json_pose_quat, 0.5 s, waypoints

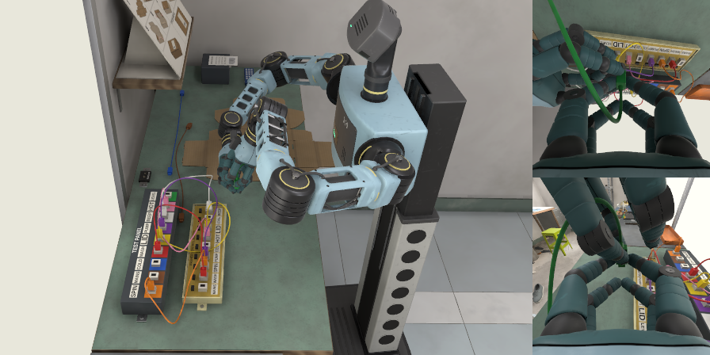R 399 18 176, 0 98 -21, 100 0 0, 12, tips 19 -14 131, 19 15 131, -19 7 128, -19 -7 128. L 415 32 214, 43 1 -90, -1 100 0, 6, tips 19 10 130, 19 -11 130, -19 -5 128, -19 5 128. Base. Camera 503 1174 1173, -12 -76 -64, -99 13 4
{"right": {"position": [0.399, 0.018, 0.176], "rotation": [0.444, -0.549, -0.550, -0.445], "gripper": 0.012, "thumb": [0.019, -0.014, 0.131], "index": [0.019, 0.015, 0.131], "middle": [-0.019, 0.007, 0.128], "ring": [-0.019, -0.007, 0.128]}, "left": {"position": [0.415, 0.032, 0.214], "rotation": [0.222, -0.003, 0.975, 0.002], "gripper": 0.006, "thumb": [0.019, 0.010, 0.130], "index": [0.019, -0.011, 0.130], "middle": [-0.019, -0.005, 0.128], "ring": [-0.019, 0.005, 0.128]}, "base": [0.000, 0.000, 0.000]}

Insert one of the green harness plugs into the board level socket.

{"right": {"position": [0.397, -0.046, 0.185], "rotation": [0.373, -0.529, -0.628, -0.433], "gripper": 0.028, "thumb": [0.019, -0.021, 0.131], "index": [0.019, 0.023, 0.131], "middle": [-0.019, 0.020, 0.130], "ring": [-0.019, -0.020, 0.130]}, "left": {"gripper": 0.000, "thumb": [0.019, -0.008, 0.120], "index": [0.019, 0.019, 0.112], "middle": [-0.019, 0.018, 0.113], "ring": [-0.019, -0.018, 0.113]}}
